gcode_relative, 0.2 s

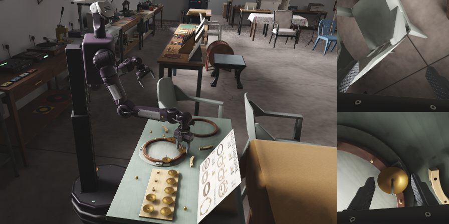R 501 -441 41, 0 0 -100, 71 -71 0, 58. L 399 319 195, 46 13 -88, -78 -41 -47, 110. Base. Camera 113 -1750 973, 19 87 -45, 98 -20 3

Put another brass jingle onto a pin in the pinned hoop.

T1 G91 G1 X0.0 Y0.0 Z0.0 A0.0 B0.0 C0.0 S60.4
